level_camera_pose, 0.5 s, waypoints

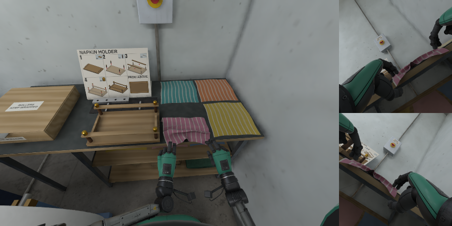R 193 597 333, -18 50 85, -11 -87 49, 42, tips 15 18 125, 23 75 126, 6 75 125, -10 40 66, -21 39 60. L 14 594 317, 7 53 85, -4 85 -52, 42, tips 15 -18 124, 23 -75 126, 6 -75 125, -10 -41 66, -21 -39 60. Base. Head -4 44. Camera 593, 0 73 69, 100 0 0
R548649333482550585489413549042t500500500i500500500m500500500r500500500l500500500 L503649329507553585496585448042t500500500i500500500m500500500r500500500l500500500 B500500500 E500500

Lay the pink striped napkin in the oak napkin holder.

R548649342482550585489413549042l501500500 L503649339507553585496585448042
